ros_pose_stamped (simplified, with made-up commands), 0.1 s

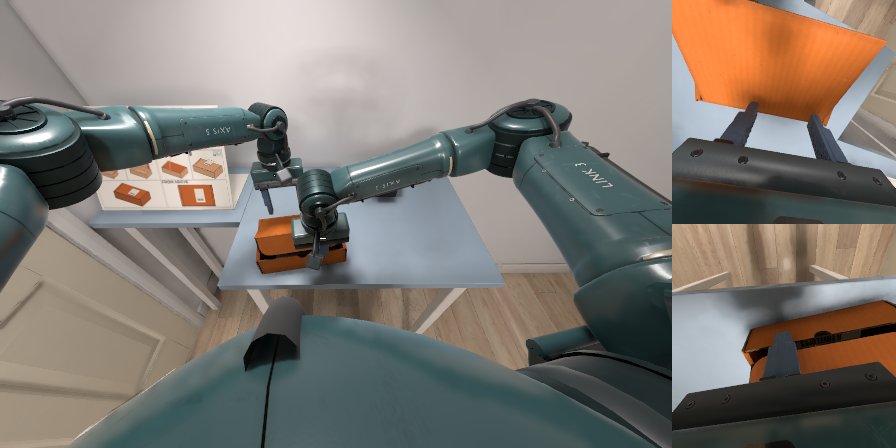R 408 -44 70, 13 -2 -99, 3 100 -1, 0. L 534 28 114, -11 0 -99, 3 100 0, 66. Base. Head -11 49. Camera 104 -16 515, 65 -13 -75, -20 -98 0
right_pose: {position: {x: 0.4077, y: -0.0444, z: 0.0701}, orientation: {x: 0.015, y: 0.998, z: -0.008, w: 0.064}}
right_gripper: {position: 0.0000}
left_pose: {position: {x: 0.5341, y: 0.0284, z: 0.1143}, orientation: {x: -0.014, y: -0.998, z: 0.000, w: 0.053}}
left_gripper: {position: 0.0660}
base: {forward: 0.0000, left: 0.0000, turn_left: 0.000}
head: {pan: -0.199, tilt: 0.849}

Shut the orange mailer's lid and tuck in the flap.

right_pose: {position: {x: 0.4102, y: -0.0446, z: 0.0657}, orientation: {x: 0.015, y: 0.998, z: -0.009, w: 0.064}}
right_gripper: {position: 0.0011}
left_pose: {position: {x: 0.5162, y: 0.0394, z: 0.1057}, orientation: {x: -0.013, y: -0.997, z: -0.001, w: 0.080}}
base: {forward: 0.0001, left: 0.0000, turn_left: 0.000}
head: {pan: -0.202, tilt: 0.847}
